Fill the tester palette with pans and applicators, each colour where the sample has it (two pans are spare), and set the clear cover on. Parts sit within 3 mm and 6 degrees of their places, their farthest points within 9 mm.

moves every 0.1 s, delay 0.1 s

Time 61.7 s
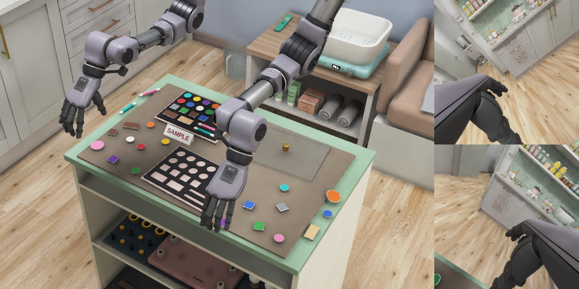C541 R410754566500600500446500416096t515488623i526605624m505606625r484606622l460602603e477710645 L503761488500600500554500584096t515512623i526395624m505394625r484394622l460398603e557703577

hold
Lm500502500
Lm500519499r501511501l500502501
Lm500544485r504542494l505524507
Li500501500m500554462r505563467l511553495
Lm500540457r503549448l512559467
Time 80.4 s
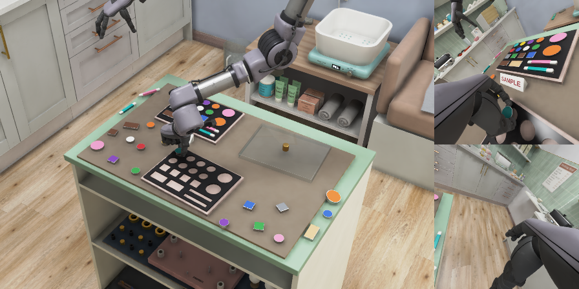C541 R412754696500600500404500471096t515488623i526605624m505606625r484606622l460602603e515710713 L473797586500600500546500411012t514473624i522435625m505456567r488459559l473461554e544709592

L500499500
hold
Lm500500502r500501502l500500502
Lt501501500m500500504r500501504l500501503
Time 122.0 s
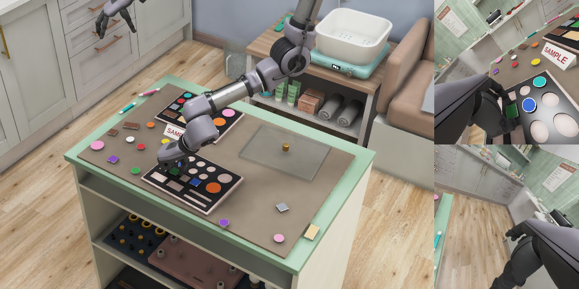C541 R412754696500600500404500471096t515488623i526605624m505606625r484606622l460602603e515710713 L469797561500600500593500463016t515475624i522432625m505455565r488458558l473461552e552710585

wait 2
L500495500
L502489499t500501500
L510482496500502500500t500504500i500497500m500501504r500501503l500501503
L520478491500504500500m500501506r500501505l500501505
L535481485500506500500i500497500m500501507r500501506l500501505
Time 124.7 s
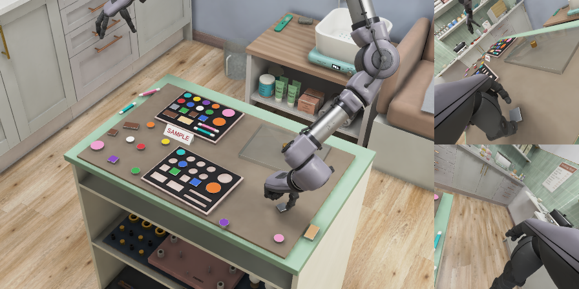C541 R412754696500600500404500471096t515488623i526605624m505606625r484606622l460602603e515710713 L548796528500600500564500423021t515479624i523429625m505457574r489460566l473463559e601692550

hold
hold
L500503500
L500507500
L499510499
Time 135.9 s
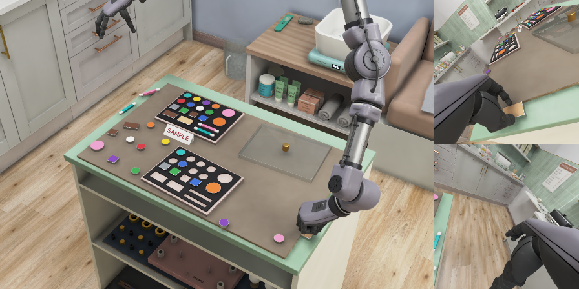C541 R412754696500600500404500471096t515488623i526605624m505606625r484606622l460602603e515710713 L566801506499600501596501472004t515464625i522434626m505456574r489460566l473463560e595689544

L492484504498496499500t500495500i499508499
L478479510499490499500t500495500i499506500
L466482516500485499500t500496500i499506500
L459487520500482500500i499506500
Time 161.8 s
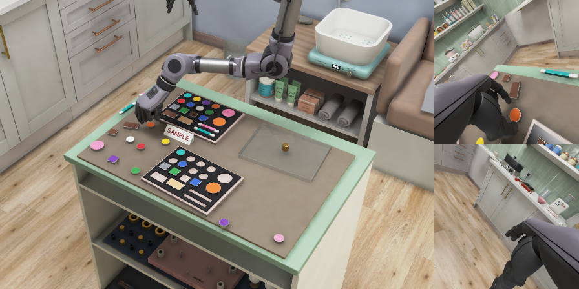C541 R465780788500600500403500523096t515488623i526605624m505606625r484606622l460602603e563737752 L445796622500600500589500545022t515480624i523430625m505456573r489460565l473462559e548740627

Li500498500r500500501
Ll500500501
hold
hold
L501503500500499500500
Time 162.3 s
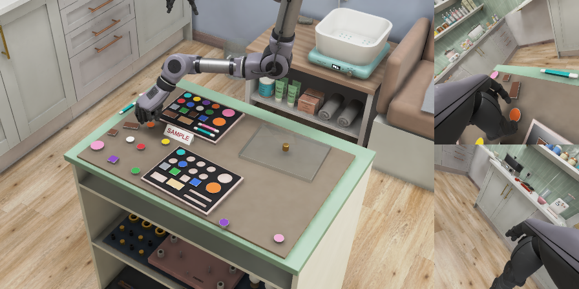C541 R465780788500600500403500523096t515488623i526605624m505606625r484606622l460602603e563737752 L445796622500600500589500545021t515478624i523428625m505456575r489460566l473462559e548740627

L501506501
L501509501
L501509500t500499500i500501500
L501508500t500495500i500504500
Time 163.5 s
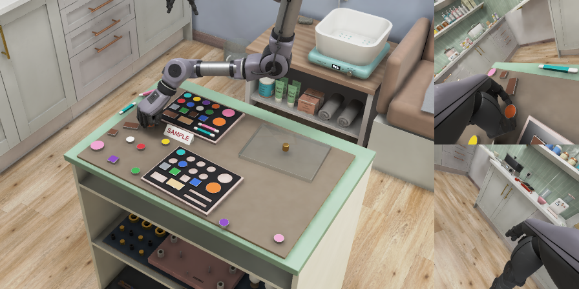C541 R465781788500600500403500523096t515488623i526605624m505606625r484606622l460602603e563737752 L445800622500600500589500546012t515473624i522434626m505456573r489460565l473462558e548740627

L501492499t501493499m500500497r500500497l500500498
L503484496i500506498m500500497r500500497l500500498
L508477491m500500497r500500497l500500498
L518475480m500500497r500500497l500500498
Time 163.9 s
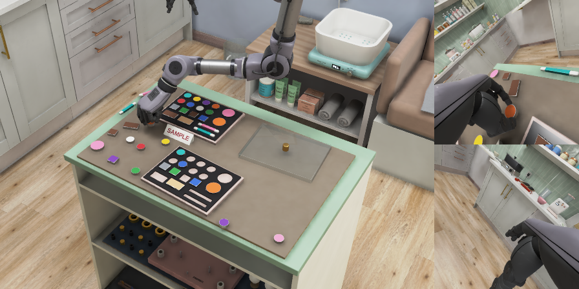C541 R465780788500600500403500523096t515488623i526605624m505606625r484606622l460602603e563737752 L447793620500600500589500546012t515472624i522435625m505456569r489460560l473462555e550740626

L529477469
L536483460t501493498m500500497r500499498l500499498
L539489457
L540495456
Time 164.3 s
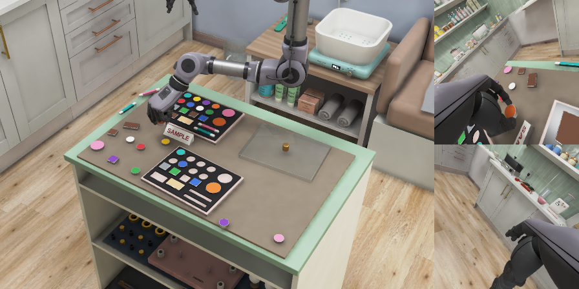C541 R465781788500600500403500523096t515488623i526605624m505606625r484606622l460602603e563737752 L460787606500600500589500546012t515472624i522434625m505456566r488459558l473462553e563739609

L539498457m500500499r500499499l500499499
L539499457
L539500456
L539500456
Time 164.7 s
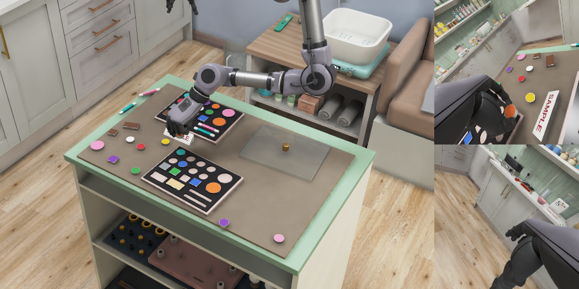C541 R465781788500600500403500523096t515488623i526605624m505606625r484606622l460602603e563737752 L476786589500600500589500546012t515472624i522434625m505456565r488458557l472461552e578727584

L539501456
L539505457
L536509461
L528514470
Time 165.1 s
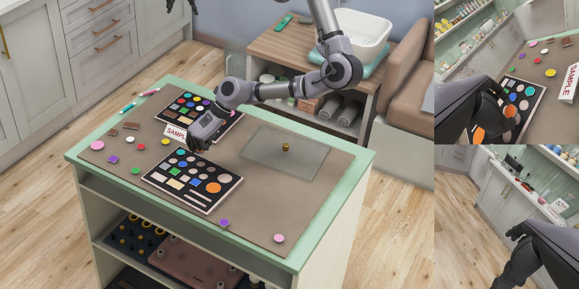C541 R465781788500600500403500523096t515488623i526605624m505606625r484606622l460602603e563737752 L494789570500600500589500546012t515472624i522434625m505456565r488458557l472461552e585705561

L518517480
L509516490
L503512497
L500507500
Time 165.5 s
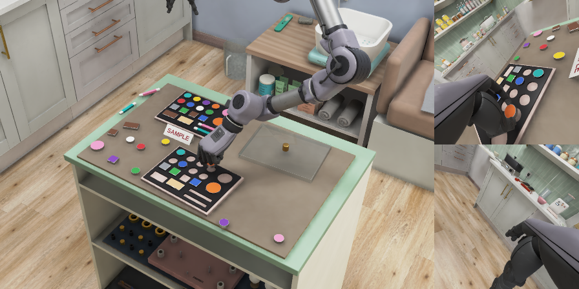C541 R465780788500600500403500523096t515488623i526605624m505606625r484606622l460602603e563737752 L497794566500600500589500546012t515472624i522434625m505456565r488458557l472461552e587703561

L499504500
hold
hold
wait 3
L501501501
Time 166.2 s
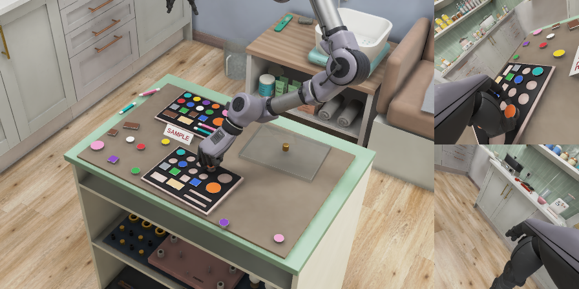C541 R465781788500600500403500523096t515488623i526605624m505606625r484606622l460602603e563737752 L497795566500600500589500546012t515472624i522434625m505456565r488458557l472461552e587704562

L501502501
L501503501
L500504500t501495499i499505499
L500503500t501498500i500502500
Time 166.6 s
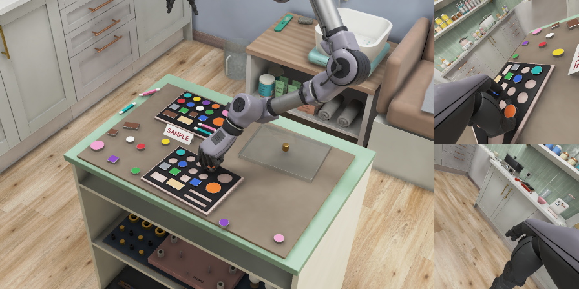C541 R465781788500600500403500523096t515488623i526605624m505606625r484606622l460602603e563737752 L498796566500600500589500546012t515472624i522434625m505456565r488458557l472461552e588706563

L500502500t500501500i500499500
hold
Lt500501500i500499500
L500500500t500501500i500499500
Lt500502500i500498500
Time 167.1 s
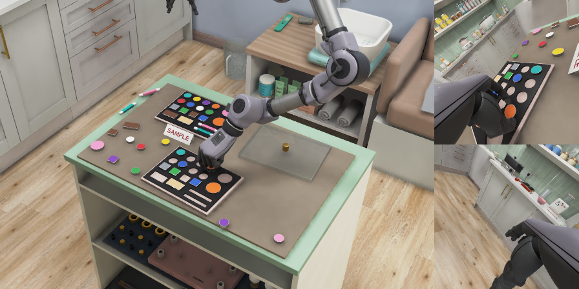C541 R465781788500600500403500523096t515488623i526605624m505606625r484606622l460602603e563737752 L497797566500600500589500546014t515473624i522433625m505456565r488458557l472461552e588706563

hold
hold
hold
hold
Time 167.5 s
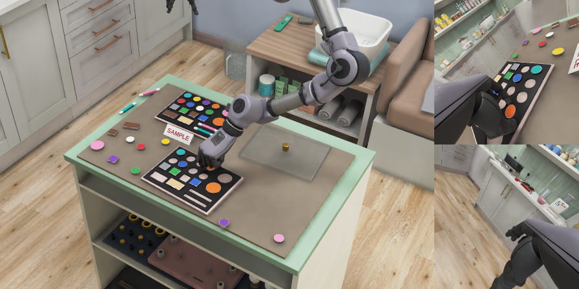C541 R465781788500600500403500523096t515488623i526605624m505606625r484606622l460602603e563737752 L497797566500600500589500546016t514475624i522432625m505456565r488458557l472461552e588706563

hold
hold
hold
hold
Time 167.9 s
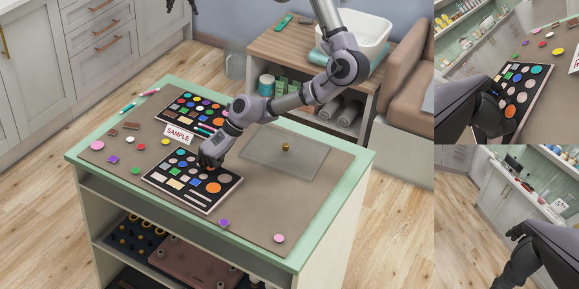C541 R465781788500600500403500523096t515488623i526605624m505606625r484606622l460602603e563737752 L497797566500600500589500546016t514475624i522431625m505456565r488458557l472461552e588706563

hold
hold
L499499500499500499500t501497500i500502500m500501510r500502509l501502507
L498499500498500499500t501495500i500504500
L498499500499500500500m500500507l500501506
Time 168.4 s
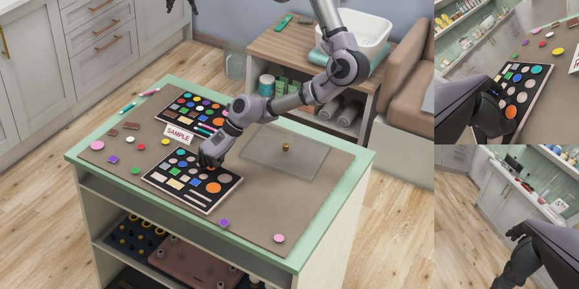C541 R465781788500600500403500523096t515488623i526605624m505606625r484606622l460602603e563737752 L497796566501600499589500546014t515474624i522433625m505457570r489460562l473462556e587706564

L499500500501500501500t500496500i500504500
Lt500501500i500504500
Lt500499500i500501500
Lt501494499i500504499m500500498r500500498l500500498
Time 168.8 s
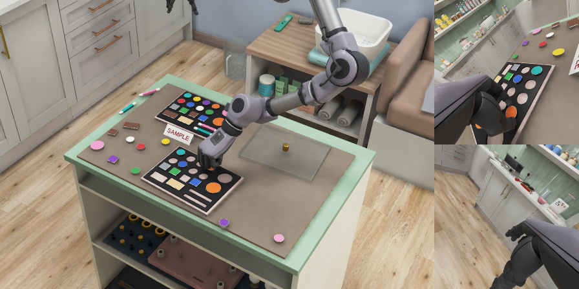C541 R465781788500600500403500523096t515488623i526605624m505606625r484606622l460602603e563737752 L497796566500600500589500546011t515472624i522436626m505457574r489460566l473462560e587706563

Lm500500497r500500497
L500501499t501493499i500505499m500500497r500500497l500500497
Lt501495499i500504499
L499500499t500499500i500501500m500500501r500500501l500500501
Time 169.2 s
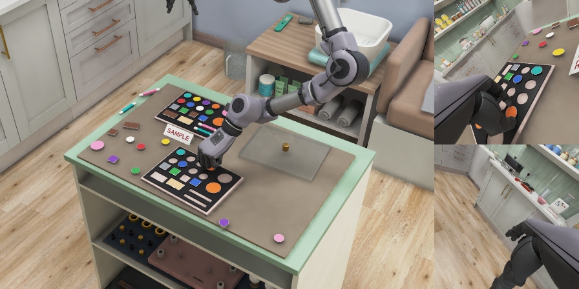C541 R465781788500600500403500523096t515488623i526605624m505606625r484606622l460602603e563737752 L497796566500600500589500546009t515471624i522437625m505457571r489460563l473462557e587706563

Lt500501500i500499500m500500502r500500502
L499501499i500498500
Lt500501500
Lt500501500i500498500
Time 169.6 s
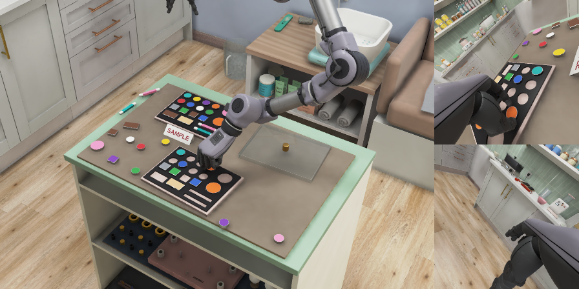C541 R465781788500600500403500523096t515488623i526605624m505606625r484606622l460602603e563737752 L496796566500600500589500546012t515473625i522436625m505457573r489460565l473462558e587706563

Lt500503500i500497500
Lt500504500i500496500
hold
L500500500
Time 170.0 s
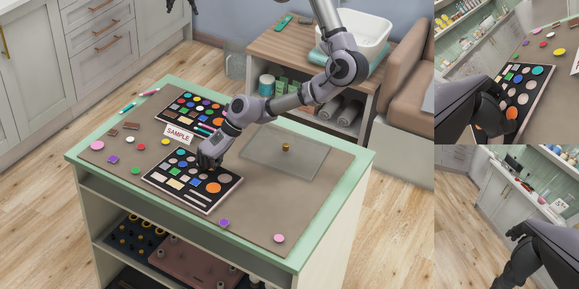C541 R465781788500600500403500523096t515488623i526605624m505606625r484606622l460602603e563737752 L496797566500600500589500546018t515477625i522431625m505457573r489460565l473462558e587706563

Lt500500499m500500501r500500501l500500501
Lt500499500
hold
Lm500500501
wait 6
L500495500
L499490501t500501500i500499500
L492483504500502500500t500502500i500498500
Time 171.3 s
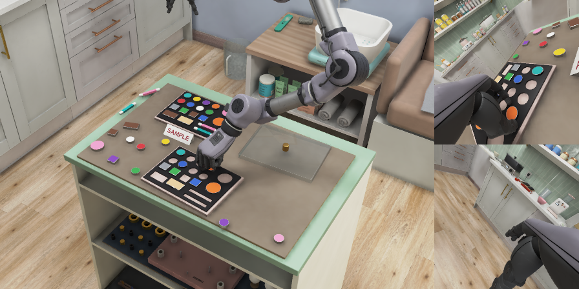C541 R465780788500600500403500523096t515488623i526605624m505606625r484606622l460602603e563737752 L497795566500600500589500546017t515476625i522431625m505457574r489460566l473462559e587704561

L482479510501503500500i500498500
L468480518500506500500
L458486524500508500500
L452492529500509500500
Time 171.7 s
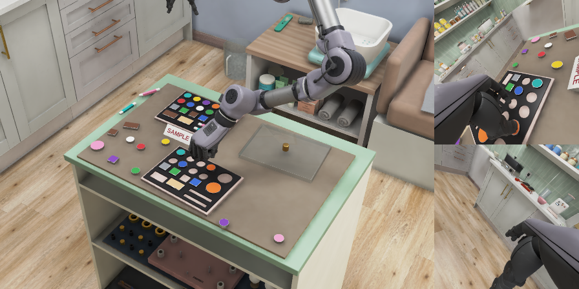C541 R465781788500600500403500523096t515488623i526605624m505606625r484606622l460602603e563737751 L485787572500600500592500539020t515478625i523429626m505457574r489460566l473462559e581707561

L449495530500510500500
L450498529500510500500
L450499529500510500500
L450500529500509500500
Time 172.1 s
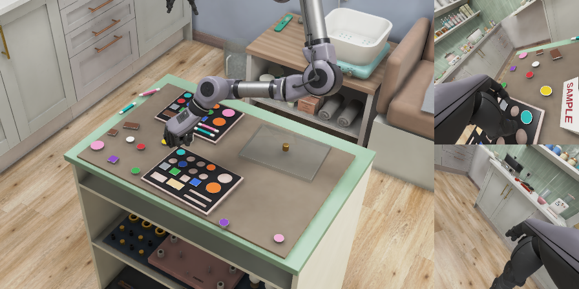C541 R465781788500600500403500523096t515488623i526605624m505606625r484606622l460602603e563737751 L467786582500600500596500528020t515478625i523429626m505457574r489460566l473462559e568724576

L450500529500509500500
L450500528500510500500
L451500528499510501500
L451500528499509501500
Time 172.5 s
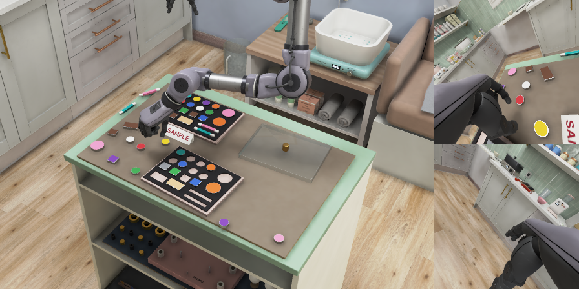C541 R465780788500600500403500523096t515488623i526605624m505606625r484606622l460602603e563737751 L446786594501600500599499514020t515478625i523429626m505457574r489460566l473462559e549734592

L451500529500509500500
L450502528500510500500
L452505527500510500500
L458511524500508501500
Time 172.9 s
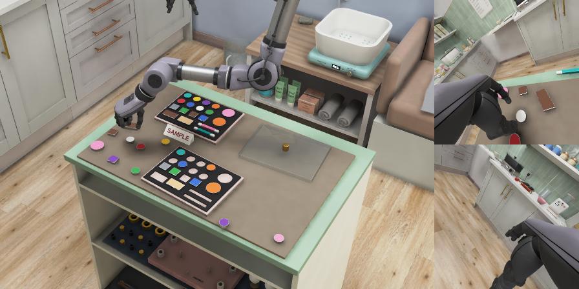C541 R465780788500600500403500523096t515488623i526605624m505606625r484606622l460602603e563737751 L426787605501600500600499501020t515478625i523429626m505457574r489460566l473462559e528734607

L466516520500506501500
L480518512
L491517505500502500500
L498512500
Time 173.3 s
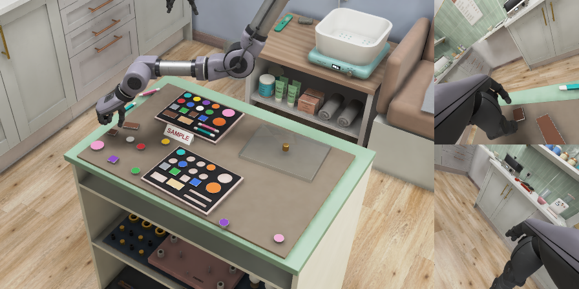C541 R465780788500600500403500523096t515488623i526605624m505606625r484606622l460602603e563737751 L414793613500600500600500493020t515478625i523429626m505457574r489460566l473462559e517730615

L500507499
hold
hold
hold
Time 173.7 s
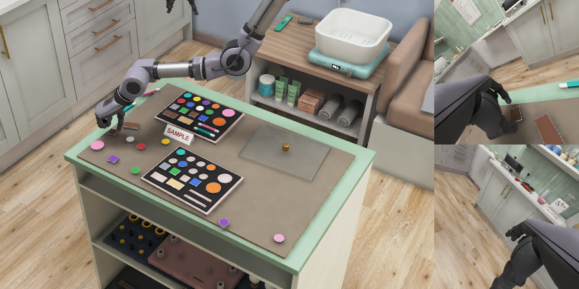C541 R465781788500600500403500523096t515488623i526605624m505606625r484606622l460602603e563737752 L414796612500600500600500492020t515478625i523429626m505457574r489460566l473462559e516730615

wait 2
L501504500
L501507500
L501509500
L500509500t500497500i500501500
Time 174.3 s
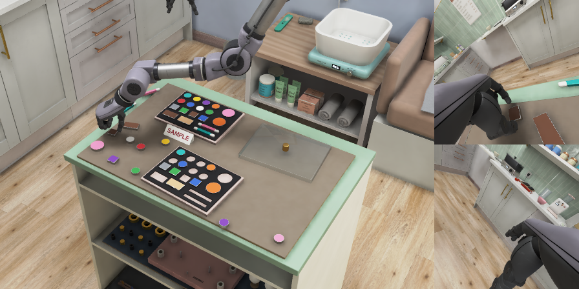C541 R465781788500600500403500523096t515488623i526605624m505606625r484606622l460602603e563737752 L414798612500600500600500493020t515478625i523429626m505457574r489460566l473462559e516730615

L500508500t500493500i499505500
L500506501
Lt500494500i499505500
Lt500499500i500501500
